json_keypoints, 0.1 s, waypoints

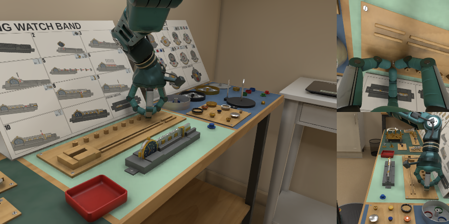R 342 -486 9, 5 -1 -100, 58 82 3, 11, tips 0 -14 136, 12 7 137, -11 7 137. Base. Camera 88 206 295, 25 -90 -35, -96 -28 3
{"arm": {"points": [335.9, -485.2, 128.6, 333.3, -498.3, 8.3, 351.0, -473.3, 9.1], "thumb": [0.0, -14.0, 136.4], "index": [11.9, 6.9, 137.1], "middle": [-11.5, 6.6, 136.6]}, "base": [0.0, 0.0, 0.000]}

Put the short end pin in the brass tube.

{"arm": {"points": [335.8, -485.1, 128.1, 333.2, -498.3, 7.8, 351.0, -473.1, 8.7], "thumb": [0.0, -14.6, 136.6], "index": [11.9, 7.0, 137.0], "middle": [-11.5, 6.8, 136.5]}}
